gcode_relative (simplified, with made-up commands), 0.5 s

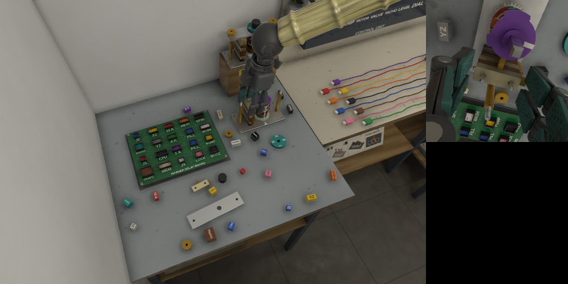R 767 -283 916, 4 11 -99, -91 42 1, 60. Base. Camera 396 245 1679, 39 -38 -84, -71 -70 -2

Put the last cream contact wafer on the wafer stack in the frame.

G91 G1 X-9.0 Y45.8 Z45.4 A-0.8 B0.4 C15.1 S76.3
